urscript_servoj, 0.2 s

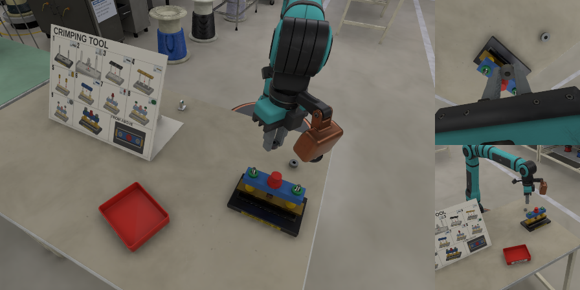R joints -14 4 88 0 87 -44, 682 156 164, 0 0 -100, -85 53 0, 23. Base. Camera 1091 219 564, -61 -31 -73, -48 88 3
servoj([-0.2443, 0.0705, 1.5444, 0.0039, 1.5208, -0.7668])
rq_move(202)
set_base([0.000, 0.000, 0.0000])

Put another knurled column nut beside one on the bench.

servoj([-0.2631, 0.0400, 1.6126, 0.0019, 1.4826, -0.2767])
rq_move(255)
